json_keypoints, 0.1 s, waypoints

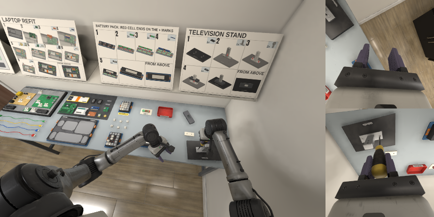R 571 25 203, 0 0 -100, -61 79 0, 29. L 359 155 182, -5 -57 -82, -100 9 0, 50. Base. Head 40 56. Camera 214 46 911, 43 36 -83, 64 -77 0
{"right": {"points": [571.1, 24.8, 323.0, 585.7, 5.4, 203.0, 555.8, 43.9, 203.0]}, "left": {"points": [365.6, 223.7, 279.7, 324.7, 158.0, 181.7, 394.0, 151.8, 181.6]}, "base": [0.0, 0.0, 0.000], "head": [0.697, 0.976]}

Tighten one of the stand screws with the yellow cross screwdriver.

{"right": {"points": [572.9, 23.9, 322.9, 580.6, 18.3, 202.9, 563.7, 29.6, 203.0]}, "left": {"points": [366.1, 223.1, 280.0, 325.3, 157.3, 181.9, 394.6, 151.2, 181.8]}, "head": [0.685, 0.976]}
